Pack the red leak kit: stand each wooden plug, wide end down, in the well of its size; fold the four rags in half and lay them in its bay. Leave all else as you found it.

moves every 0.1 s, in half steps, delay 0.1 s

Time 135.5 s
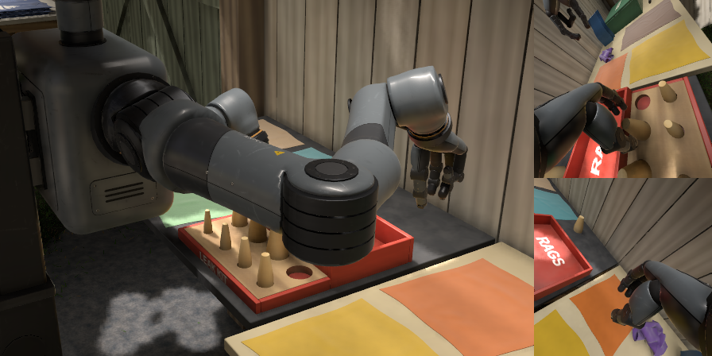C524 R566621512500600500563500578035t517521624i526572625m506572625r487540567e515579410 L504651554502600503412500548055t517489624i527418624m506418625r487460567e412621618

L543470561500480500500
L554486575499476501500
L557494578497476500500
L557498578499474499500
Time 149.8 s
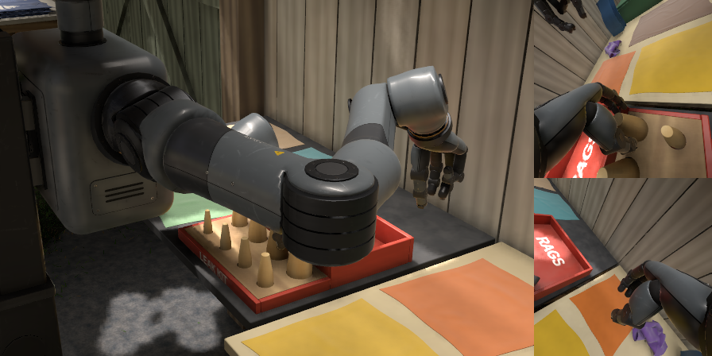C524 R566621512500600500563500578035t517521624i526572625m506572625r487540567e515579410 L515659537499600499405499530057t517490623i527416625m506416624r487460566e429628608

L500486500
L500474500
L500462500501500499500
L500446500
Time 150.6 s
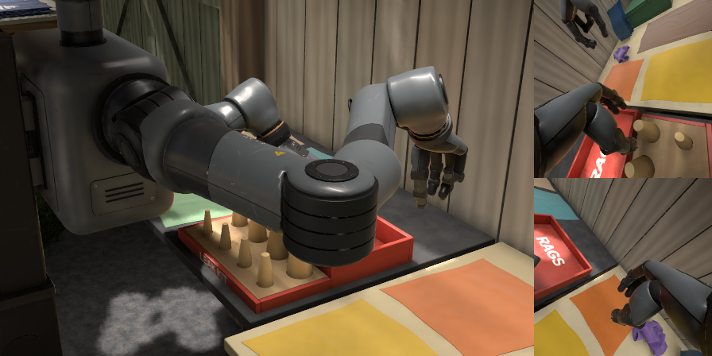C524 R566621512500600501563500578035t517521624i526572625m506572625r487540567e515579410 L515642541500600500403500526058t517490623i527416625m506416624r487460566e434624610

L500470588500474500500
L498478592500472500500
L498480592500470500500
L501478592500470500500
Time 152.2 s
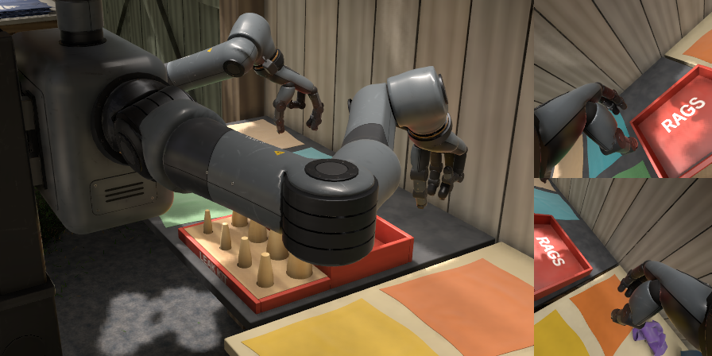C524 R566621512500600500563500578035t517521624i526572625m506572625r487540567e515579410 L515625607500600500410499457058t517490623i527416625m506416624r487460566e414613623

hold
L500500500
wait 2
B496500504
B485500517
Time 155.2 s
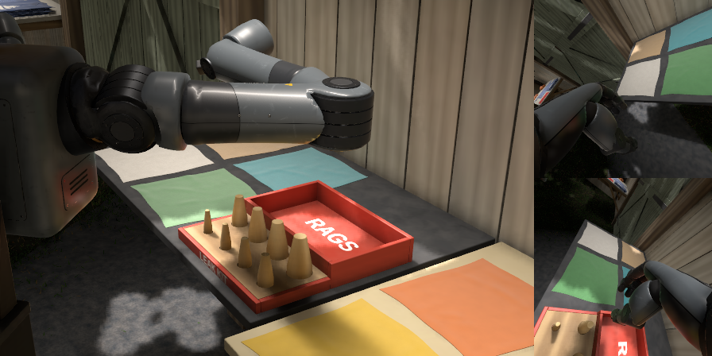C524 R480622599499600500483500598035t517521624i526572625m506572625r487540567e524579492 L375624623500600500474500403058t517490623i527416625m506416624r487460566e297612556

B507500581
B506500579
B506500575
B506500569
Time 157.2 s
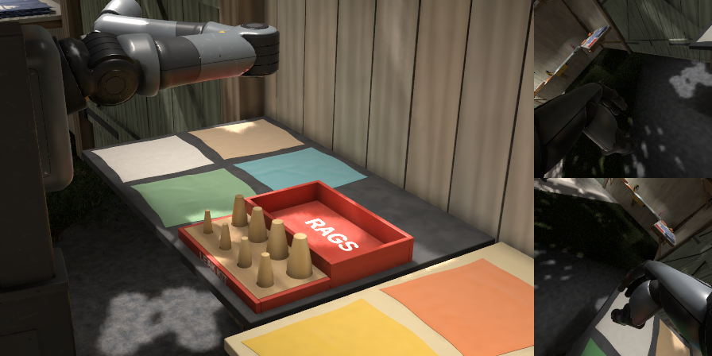C524 R400621652499600500434500576035t517521624i526572625m506572625r487540567e492579584 L298624619500600500527500404058t517490623i527416625m506416624r487460566e264612523

B567500501
B568500501
B569500501
B568500501
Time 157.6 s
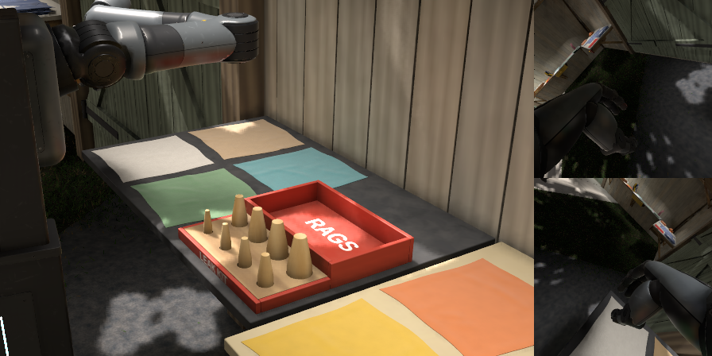C524 R389621679500600500434500575035t517521624i526572625m506572625r487540567e482579611 L287624646500600500527500404058t517490623i527416625m506416624r487460566e254612549

B564500501
B559500501
B554500501
B547500500
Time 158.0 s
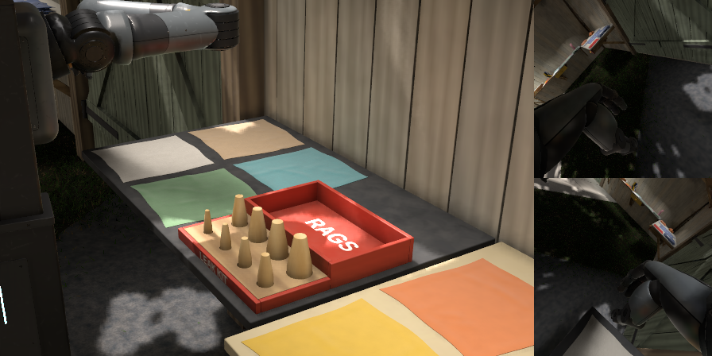C524 R379622706500600500434500575035t517521624i526572625m506572625r487540567e472579637 L277625672500600500527500404058t517490623i527416625m506416624r487460566e244612575

B539500500
B530500500
B520500500
B509500500
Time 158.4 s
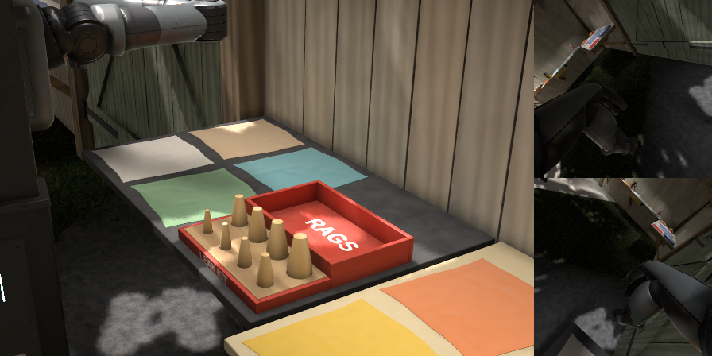C524 R373622721500600500434500575035t517521624i526572625m506572625r487540567e465579654 L271625687500600500527500404058t517490623i527416625m506416624r487460566e238612591

B502500497
B500500491
B500500483
B501500476
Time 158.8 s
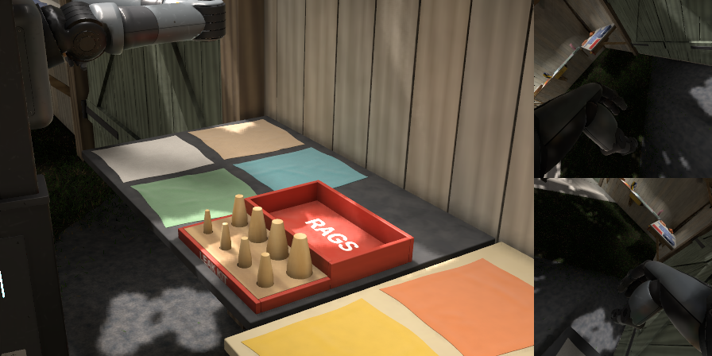C524 R372621723500600500434500575035t517521624i526572625m506572625r487540567e465579656 L270624690500600500527500404058t517490623i527416625m506416624r487460566e237612593

R503502503500502500500 L501500504 B502500470
B502500465
B502500460
L501500499 B502500454
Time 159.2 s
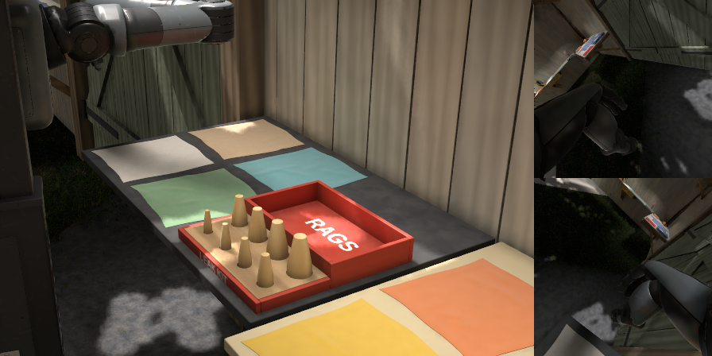C524 R384621723500600500441500581035t517521624i526572625m506572625r487540567e471579647 L280624698500600500519500402058t517490623i527416625m506416624r487460566e239612604

R501500499 B502500449
B503500443
R503500500 B503500439
B503500434
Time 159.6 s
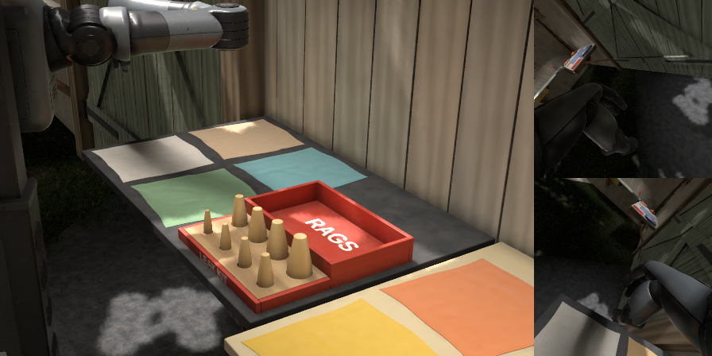C524 R405621718500600500454500589035t517521624i526572625m506572625r487540567e479578630 L298624709500600500504500400058t517490623i527416625m506416624r487460566e244612623

L501498499 B504500430
L501498499 B504500426
B504500423
B504500420
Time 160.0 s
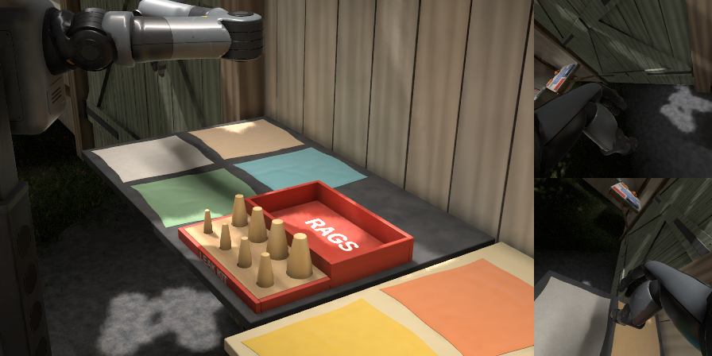C524 R429621709500600500471500596035t517521624i526572625m506572625r487540567e487578605 L322624719500600500486500401058t517490623i527416625m506416624r487460566e255612647

L501500499 B504500418
B504500416
R500500497 B505500415
B505500414
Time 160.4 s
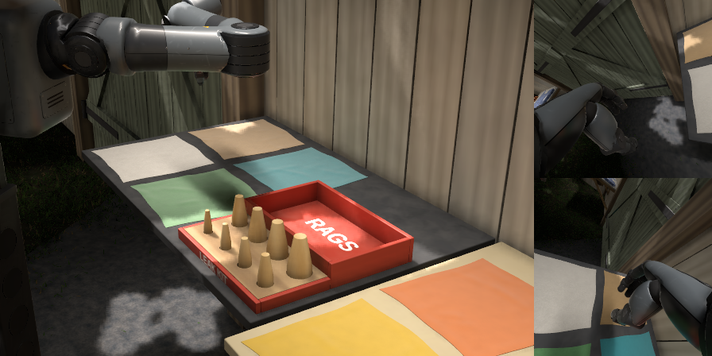C524 R461621687500600500498500600035t517521624i526572625m506572625r487540567e489578575 L361624726500600500460500408058t517490623i527416625m506416624r487460566e274613672

B505500413
B504500413
B504500414
B504500416
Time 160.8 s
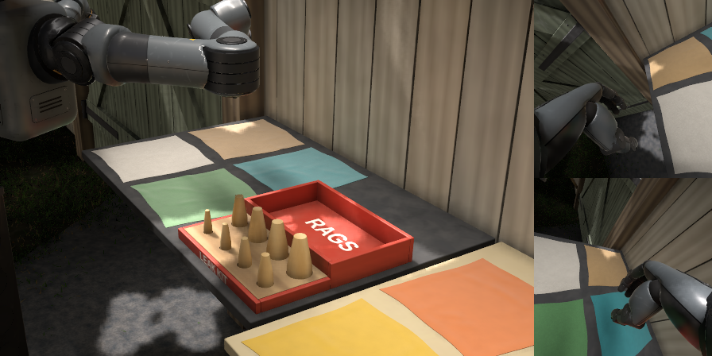C524 R485622659500600500523500597035t517521624i526572625m506572625r487540567e483578544 L398625722500600500438500422058t517490623i527416625m506416624r487460566e300613692

B505500419
B505500421
B504500424
B504500427
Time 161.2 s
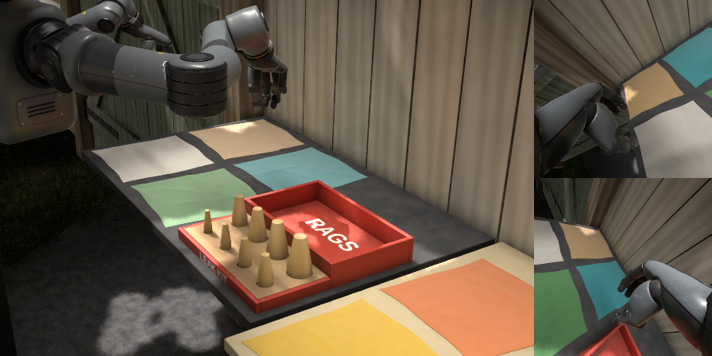C524 R500621627500600500546500589035t517521624i526572625m506572625r487540567e470578516 L431624710500600500421500439058t517490623i527416625m506416624r487460566e329613705

R499498499 B504500432
B503500436
L499500501 B503500441
B503500446
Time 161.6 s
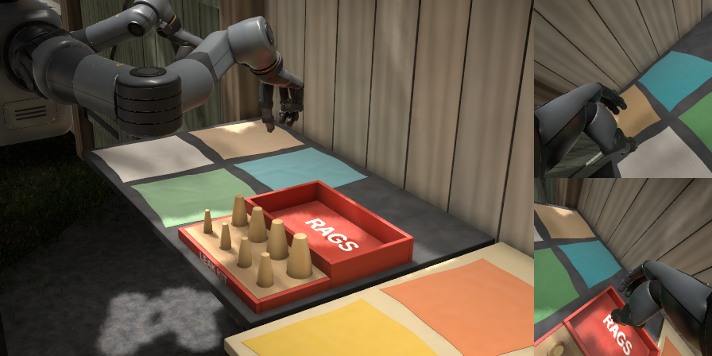C524 R506621599500600501563500577035t517521624i526572625m506572625r487540567e454578496 L456624694500600500410500457058t517490623i527416625m506416624r487460566e355613710

R500500503 B503500451
L499500501 B502500457
B502500463
B502500470
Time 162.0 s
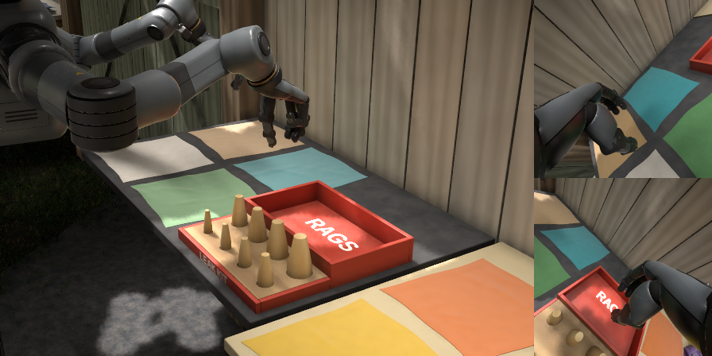C524 R507621577500600501574500567035t517521624i526572625m506572625r487540567e441578484 L472624679500600500404500471058t517490623i527416625m506416624r487460566e374612710

B502500477
B501500483
R500500503 L498500504 B500500489
hold
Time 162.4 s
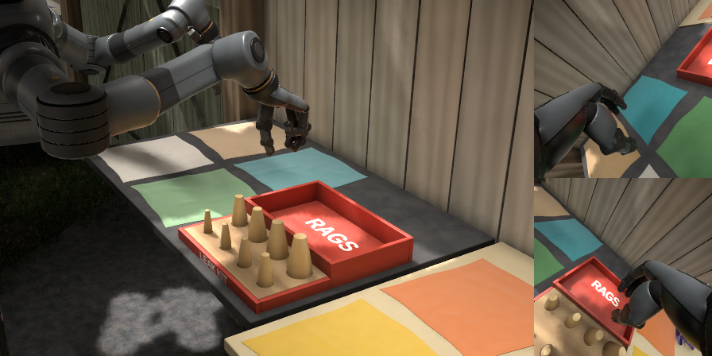C524 R507621567500600501579500561035t517521624i526572625m506572625r487540567e433578478 L479624671500600500402500478058t517490623i527416625m506416624r487460566e384612709

R499498501
hold
hold
hold
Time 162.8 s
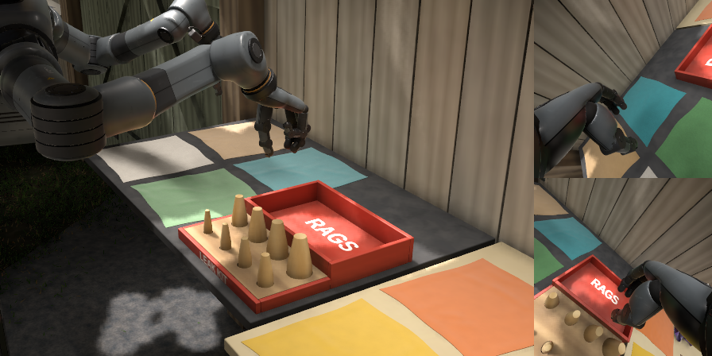C524 R506621566500600500580500560035t517521624i526572625m506572625r487540567e432579478 L479624670500600500402500479058t517490623i527416625m506416624r487460566e384612709

hold
hold
R501502507t500495500i501506500m500506500 L501502501t500494500i500504499m500505500
R504504513 L503504503500498500500
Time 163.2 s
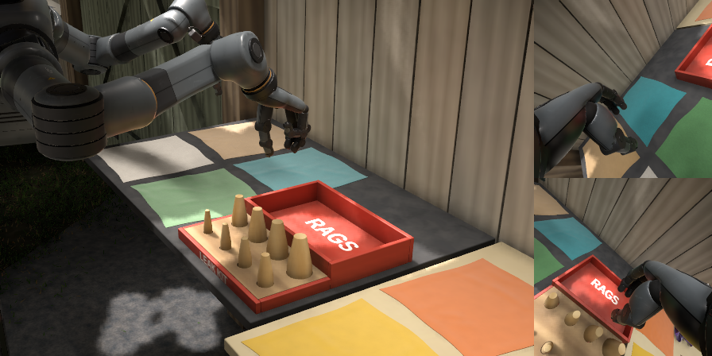C524 R506621566500600500580500560035t517521624i526572625m506572625r487540567e432579478 L479624670500600500402500479057t517490623i527416625m506416624r487460566e384612709

R508510526500502500500t500495500 L507508504i500505500m500505500
R511514539 L511512509500496500500t500497500i500501500m500501500
R517520553500502500500 L515516513500496500500t501493500i500503500m500502500r500499498
R520524566500502500500 L518518513500494500500t500500501i500501500m500501500r500500501
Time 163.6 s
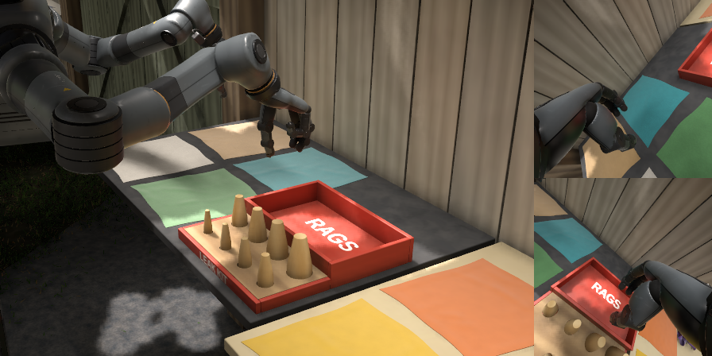C524 R508624573500600500580500560046t517516624i526578625m506578625r487540567e438585481 L481626672500600500403500476046t517484623i526421624m506421624r487460566e384613709

R523528580501504499500 L521522516500492500500t500502500r500500501
R525532589501504499500 L522526518500492500500
R525534591501504499500 L522528521500492500500t500501500
R525532591 L522526521501492499500
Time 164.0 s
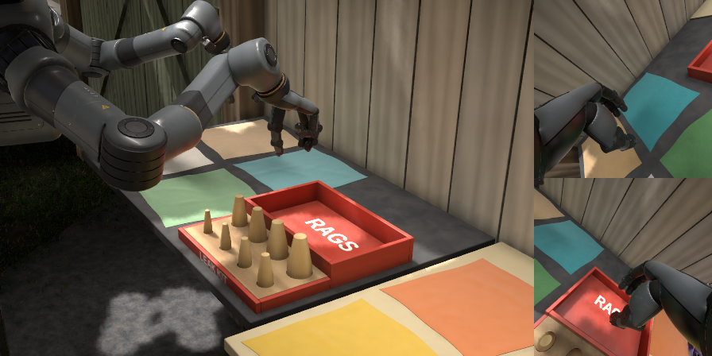C524 R513631590500600500582500558046t517516624i526578625m506578625r487540567e450597494 L485632675499600500404499471046t517484623i526422625m506422624r487460567e386614707

R524532590501504499500 L523526519500492497500
R524534590 L523526519499492499500
R527534590500504500500 L523526519500492500500
R527534590500504500500 L523524519501492499500
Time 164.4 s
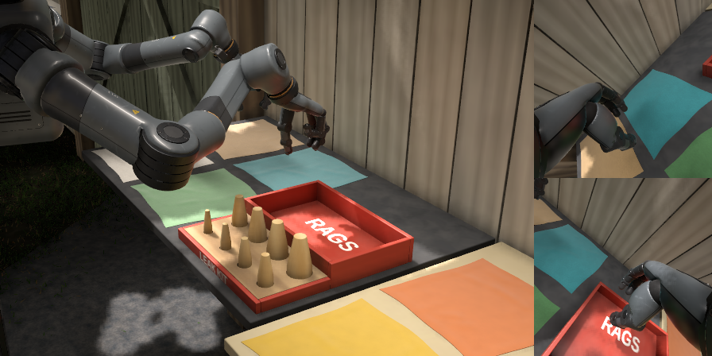C524 R518638610500600500583500556046t517515624i526578625m506578625r487540567e459605512 L490637680500600500406500466046t517484624i526422625m506422624r487460567e387615706

R527534590501504499500 L522526518500492500500
R527534590501504499500 L522526518500492500500
R527534590501504499500 L523524519501492499500
R525534589501504499500 L525528521501490499500
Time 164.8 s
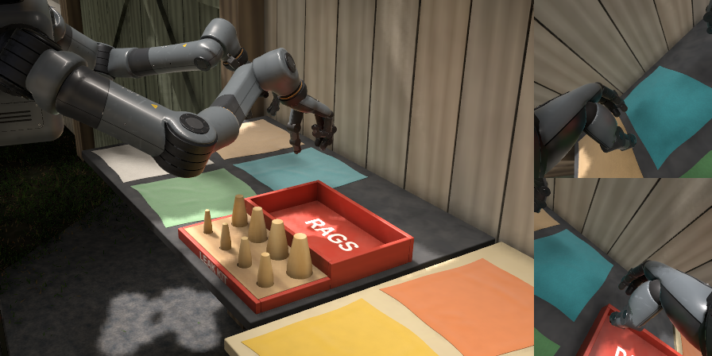C524 R524645630499600499584501554046t517515624i526578625m506578625r487540567e464608532 L496643684500600500408500460046t517484624i526422625m506422624r487460567e390616704

R525540583 L534546528500488500500
R527548576503504500500 L544564536499486499500
R526556558 L541570533500488497500
R521558540 L533568524501492499500
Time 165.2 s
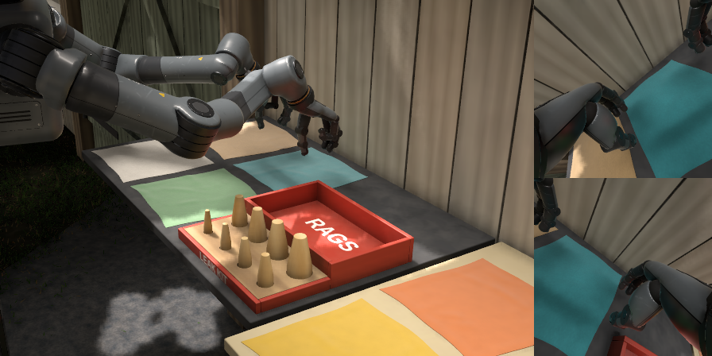C524 R529654648499600499585501552046t517515624i526578625m506578625r487540567e465607553 L504654690500600500412499452046t517484624i526422625m506422624r487460567e394618701

R519552523 L523556516501496499500
R514544512 L515544510
R510534505 L508530506e504502496
R507522502 L506520503
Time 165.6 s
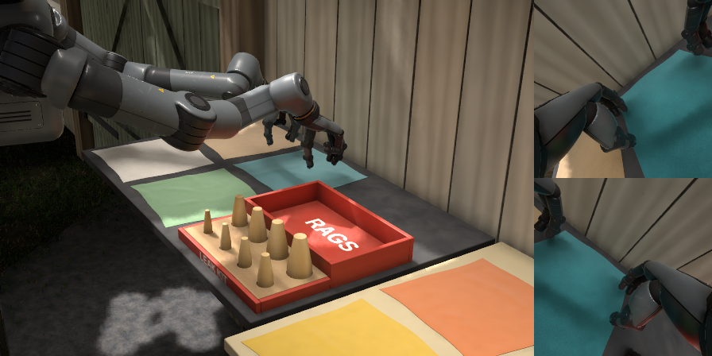C524 R533664653499600500585501552046t517515624i526578625m506578625r487540567e462608564 L508666693500600500414500449046t517484624i526422625m506422624r487460567e398621697

R504510499
L500502500
hold
L499500501500498500500
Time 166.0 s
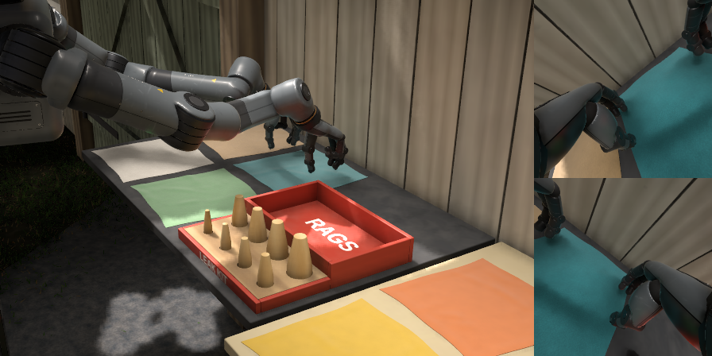C524 R533666653500600500586500552046t517515624i526578625m506578625r487540567e461609566 L509668693500600500414500450046t517484624i526422625m506422624r487460567e398621696

hold
L500500500
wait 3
R500502500
R500504500 L499504499
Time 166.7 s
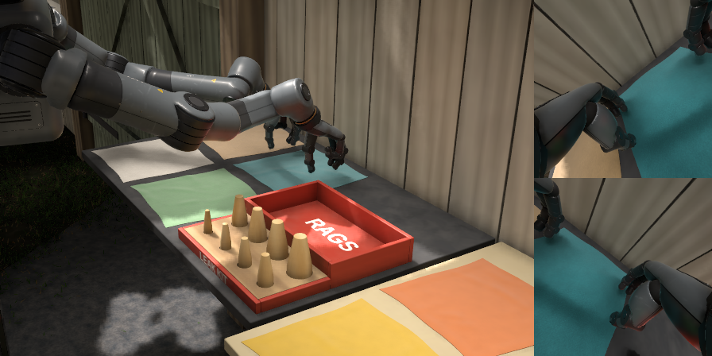C524 R533666653500600500586500552046t517515624i526578625m506578625r487540567e461609565 L509668694500600500414500449046t517484624i526422625m506422624r487460567e398621696

R500510500 L499508499
R499514499 L499512499
R500518497 L499516499
R500522497 L499520499
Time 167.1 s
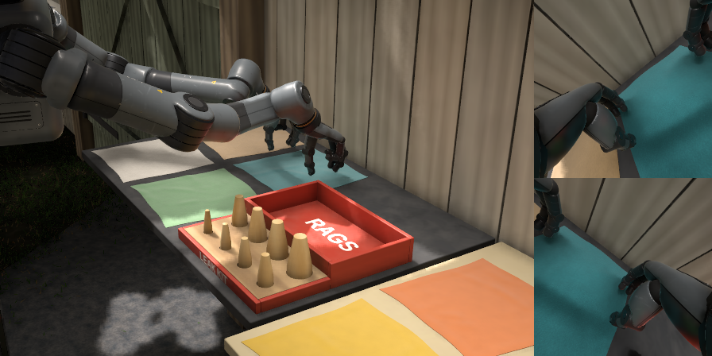C524 R533668653500600500586500552046t517515624i526578625m506578625r487540567e460609566 L509669693500600500414500449046t517484624i526422625m506422624r487460567e398621696

R500524497e498500504 L499522499
R500522497 L497520500
R501518499 L497518500
R499516499 L499514499
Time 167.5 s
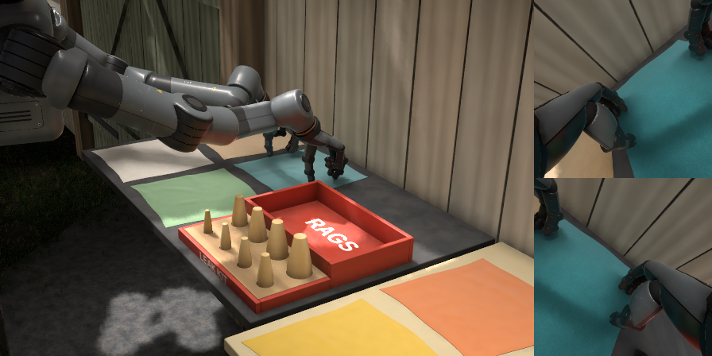C524 R534673652500600500586500552046t517515624i526578625m506578625r487540567e460610567 L508674693500600500414500449046t517484624i526422625m506422624r487460567e398622695

R500510500 L499510499
R501506499
R500502500 L500502500
hold
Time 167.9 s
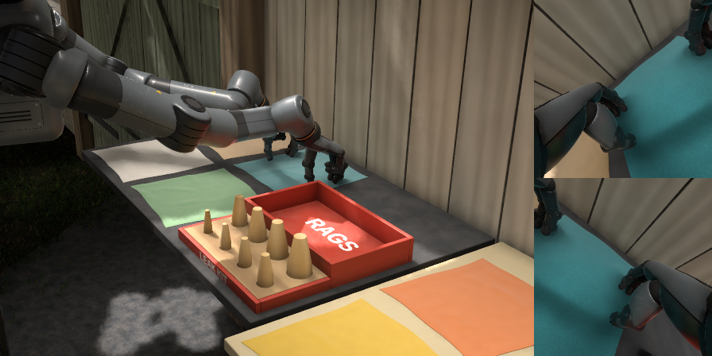C524 R534676652500600500586500552046t517515624i526578625m506578625r487540567e459610568 L508676693500600500414500449046t517484624i526422625m506422624r487460567e397623694

L500500500
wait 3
R500504500 L500502500
hold
R499504499m500501500 L500502500
hold
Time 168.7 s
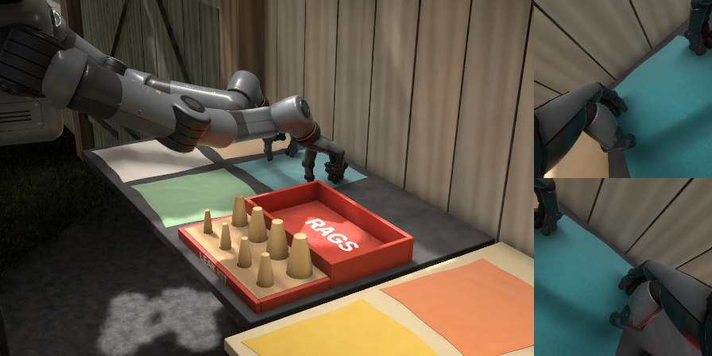C524 R534676652500600501586500552046t517515624i526578625m506578624r487540567e459611568 L508676693500600500414500449046t517484624i526422625m506422624r487460567e397623694

L500502500
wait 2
Rt500505500i500495500m500496500 Lt500495500i500505500m500505500
hold
Ri500495500m500496500 Lt500495500
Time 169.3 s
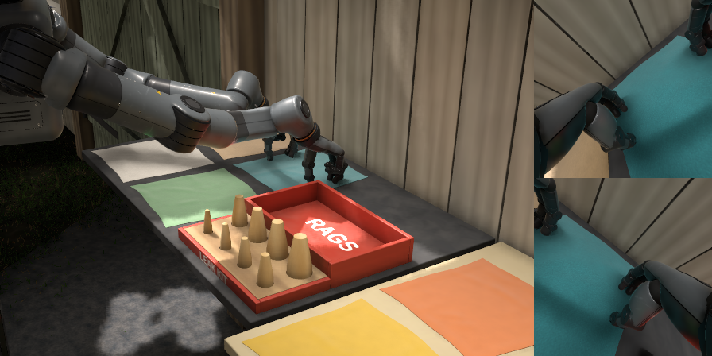C524 R534676652500600501586500552044t517517624i526576625m506577624r487540567e459611568 L508676693500600500414500449042t517482624i526424625m506424624r487460567e397623694

Rt500505500i500495500m500495500 Lt500495500i500505500m500505500
Ri500495500 Lt500495500i500505500
Rt500505500i500495500m500495500 Lt500495500i500505500m500505500
Rt500505500i499495500m500495500 Lt500494500i500505500m500505500
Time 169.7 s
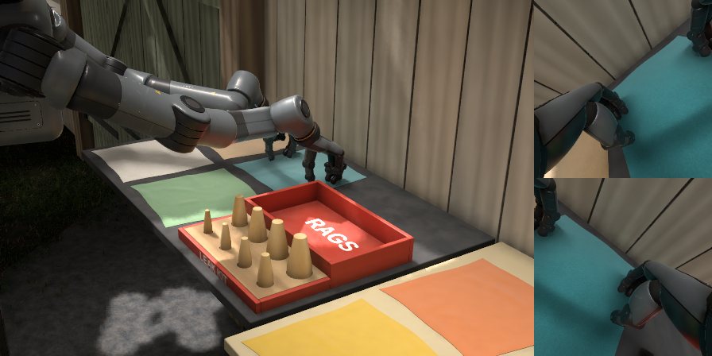C524 R533676652500600500586500552036t517519624i526570625m506573624r487540567e459611568 L508676693500600500414500449033t517478624i526429625m506430624r487460567e397623694

Rt500506500i499495500m500495500 Lt500494499i499505500m500505500
Rt500506500i499494500m500495500 Lt500494499i499506500m500505500
Rt500502500i499494500m500495500 Lt500495499i499506499m500505500
Rt500502499i499493499m500495500 Li499507499m500505500
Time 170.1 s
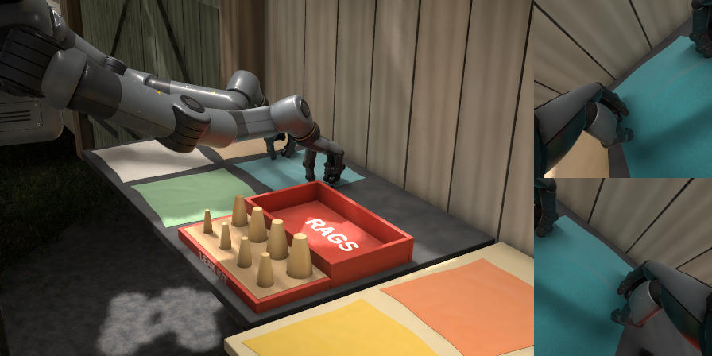C524 R533676652500600500586500552029t516520624i525565625m506567625r487540567e459611568 L508676693500600500414500449021t517472623i525433625m506436624r487460567e397623694

Ri499493499m500495500 Lt500497500i499507499m500505500
Ri499493499m500495500 Lm500505500
Ri499494500m500495500 Lt500497501i499506500m500505500
Ri500495500m500499500 Lt500497500i500505500m500505500
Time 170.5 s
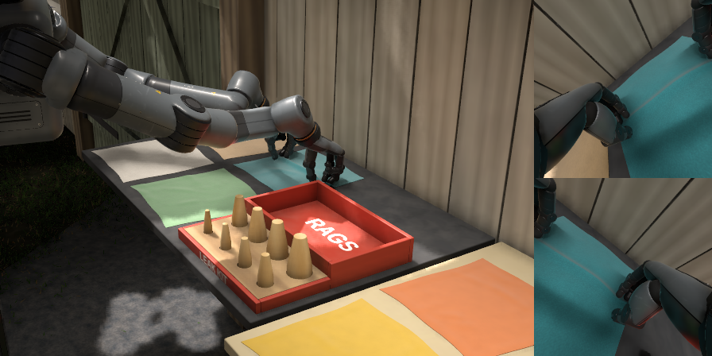C524 R534676652500600501586500552022t517522623i524558625m506563625r487540567e459611568 L508676693500600500414500449012t517469623i525438625m506442625r487460567e397623694

Ri499494500 Lt500496500i499506500m500505500
Ri499493499 Lt500495500i499508499m500505500
Ri499493499 Lt500495500i500503499m500505500
Rt500506499i500495498m500497499 Lt500495500m500505500
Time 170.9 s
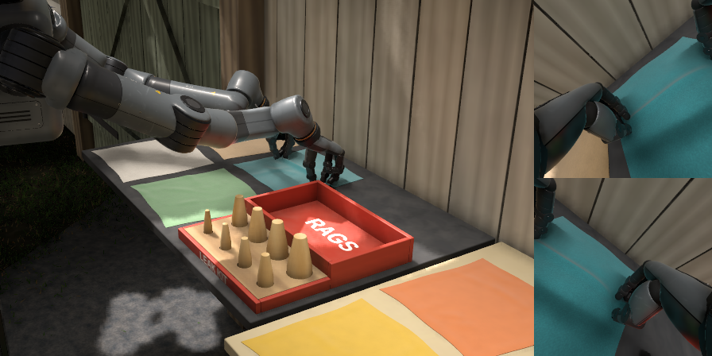C524 R534676652500600501586499552019t517522623i524554625m506562625r487540567e459611568 L508676693500600500414500449002t517464624i524442626m506448625r487460567e397623694

Rt501515497i499492496m500493497r500500498 Lt500495500m500504500
Rt502523494i499489495m500488495r500500497 Lt500495500
Rt502522493i499492496m500488495 Lt500495500
Rt502517495m500492498r500500497 Lt500494500
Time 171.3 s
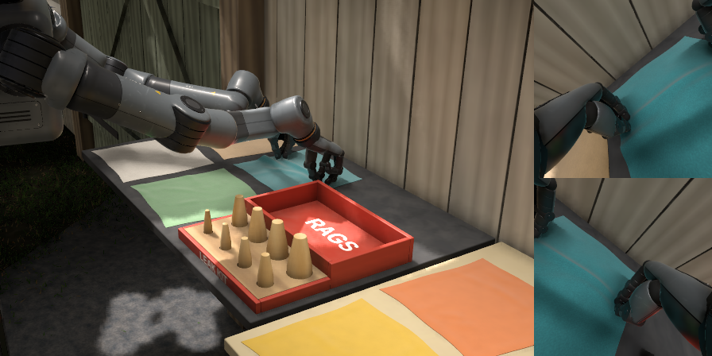C524 R533676652500600500586500552000t516535621i523543622m506553621r487540564e459611568 L508676693500600500414500449000t517459624i524442625m506451626r487460567e397623694

Rt503516495i499493497m500495499r500500497 Lt501491497i500505499m500506497r500500499
Rt504517494m500496499r500500497 Lt502482493i499510497m500510495r500500497
Rt504516495m500495499r500500497 Lt503476488i499513495m500513492
Lm500513492r500500497
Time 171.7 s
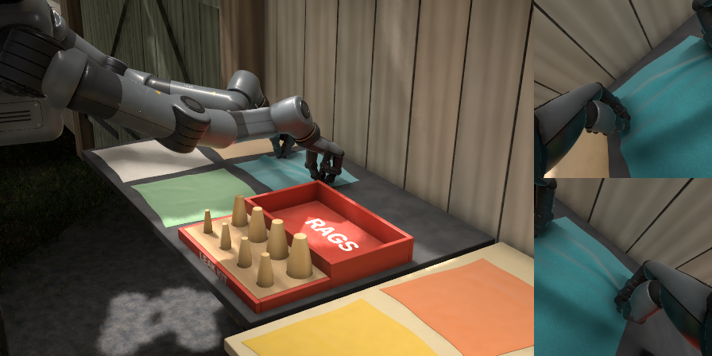C524 R533676652500600500586500552000t515538621i523545623m506548620r487540561e459611568 L508676693500600500414500449000t517455624i524445624m506452625r487460565e397623694

Rt504516495m500496499r500501497 Lr500500497
Rt504517493m500496498 Lt503479490r500500497
R501502499m500495498 Lr500500497
Rt504517493r500501499 Lr500500497
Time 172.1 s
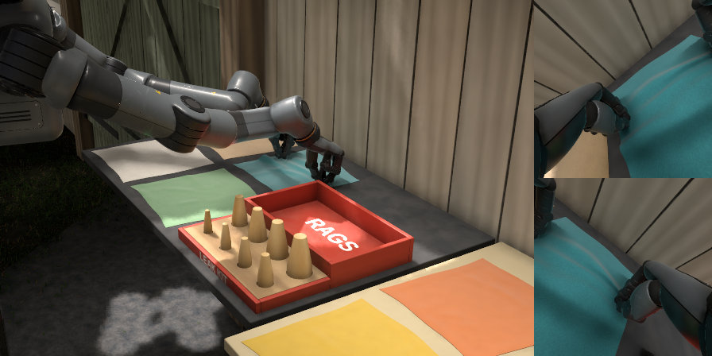C524 R534676652500600500586500552000t515538621i523546623m506547621r487541558e459611568 L508676693500600500414500449000t517454623i524445624m506453624r487460561e397623694

hold
Rr500501499 Lr500499498
Rt504517494 Lr500499498
hold
Lr500499499
Rt504518493
Lr500498499
hold
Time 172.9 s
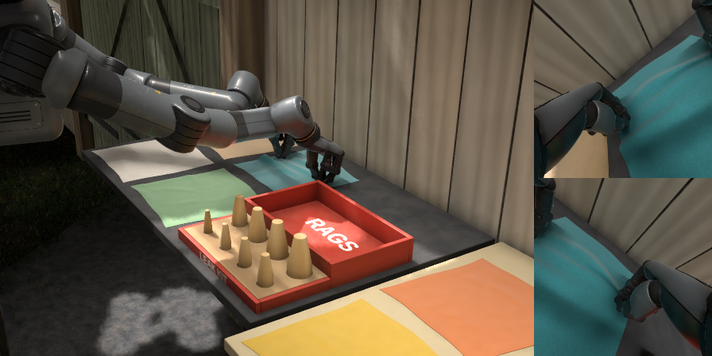C524 R534676652500600500586500552000t515539622i523546623m506546621r486542556e459611568 L508676693500600500414500449000t517454623i524445624m506453624r486457556e397623694

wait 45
Rt504517493 Lt502481491i499511496m500510494
Rt503506498i500505502m500507502r500499503 Lt501494496i500501498m500498498r500502503
Rt502486502i502521503m500524504r500499505 Lt499519501i501485500m500482501r500503506
Rt501474502i503528501m500528503r500497507 Lt499532502i502479501m500468501r500503510
Rt501474502i503531501m500527502r500498507 Lt499530502i502477501m500471502r500502507
Rt500484500i502525499m500520500r500500505 Lt500523500i502480500m500478500r500500504
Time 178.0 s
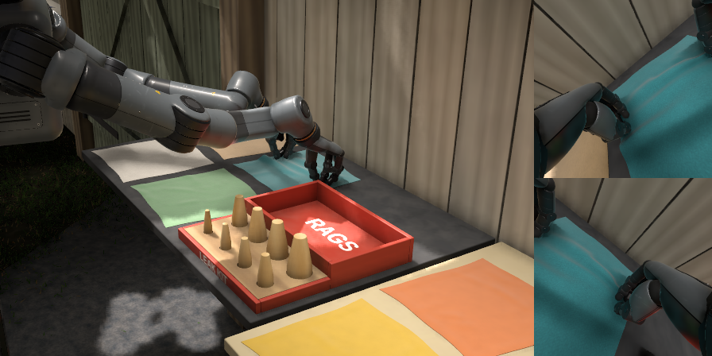C524 R533676651500600500586500552017t517528623i524558625m506565624r487541561e459611568 L508676693500600500414500449015t517467624i525434624m506437625r487460562e397623694

Rt500491499i502522497m500515499r500501503 Lt500515499i501486499m500487499
Rt500497500i502516497m500511500 Lt500511498i500496499m500491498
Ri501507499m500508500 Lt500509498i500503500m500495499
Ri500495502 Lt500506499i500505500m500501500
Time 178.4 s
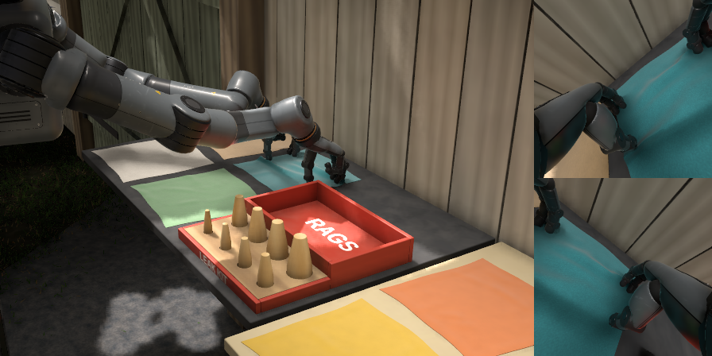C524 R534676651500600500586500552058t517512623i527588622m506584623r487540567e459611568 L508676693500600500414500449058t517489623i527414624m506415624r487460566e397623694

Ri499492503m500502501 Lt500491501m500503501
Rt500507500m500498501r500500499 Lt501478499i500506500m500508500r500500497
Rt501516498i499493500m500493500r500500497 Lt501471497i499510500m500511499
Rt501524496i499490499m500489499 Lt501477496i499510499m500512498r500500497
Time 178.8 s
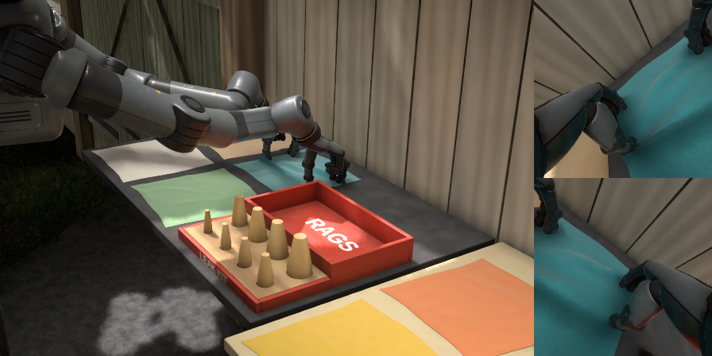C524 R534676651500600500586500552056t517513624i527583625m506586624r487541566e459611568 L508676693500600500414500449050t517484623i527419624m506416624r487460566e397623694

Rt502522495i499490498m500488498r500500497 Lt499514502i500497500m500498501r500500503
Rt501510498i499493499m500491499r500500497
Rt499479503i500505501m500504502r500500503 Li501491501
Ri501508501m500507502 Lt500509500i501493501
